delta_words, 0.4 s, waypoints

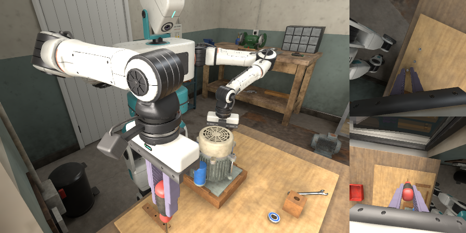R -28 337 254, 0 100 0, -70 0 71, 29. L 196 566 722, 0 100 0, 97 0 -26, 18. Base. Camera 597, -1 49 87, 100 2 0

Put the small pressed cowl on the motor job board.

R up 1 close 28 L right 1 up 17 ccw 1
